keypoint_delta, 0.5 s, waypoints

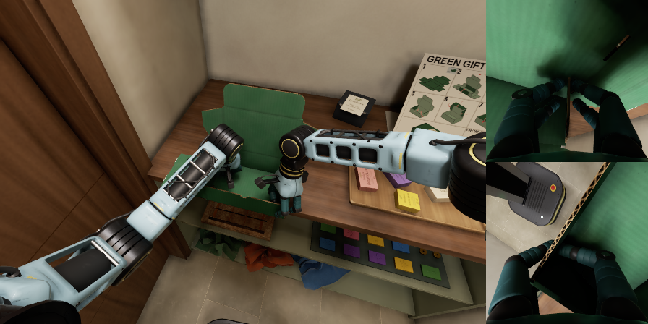R 107 579 314, -8 98 -19, -31 16 94, 0, tips 19 -20 129, 19 -6 117, -19 19 128, -19 -17 129. L -59 583 459, -8 92 38, -98 0 -21, 6, tips 17 11 130, 19 -11 129, -19 -18 131, -19 17 132. Base. Head 10 50. Camera 1426, 0 77 64, 100 0 0

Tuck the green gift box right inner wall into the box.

R500501500500501499500501500t500511496i500490491m500491498r500519492 L486444474488499504539499499t502512501i500487502m500495500r500506500 B500500500
